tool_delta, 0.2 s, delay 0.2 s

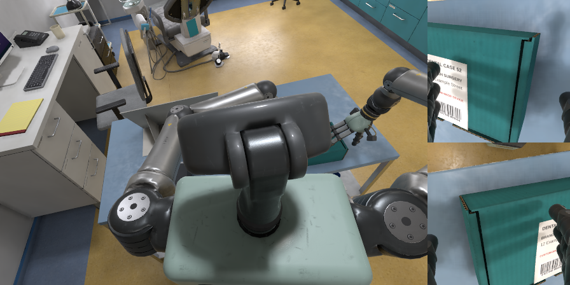R 413 794 577, -38 93 -5, -92 -38 -10, 125, tips 0 -76 145, 23 61 151, 0 67 149, -23 72 148. L 218 790 581, 37 93 4, -92 37 -10, 126, tips 0 75 145, 23 -69 149, 0 -71 148, -23 -72 148. Base. Camera 893, -10 78 61, 99 13 0

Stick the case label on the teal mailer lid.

R499476436500500500501t500500500i500513496m500506498r500502499 L499524435t500500500i500495498m500497498r500499500 B500500500
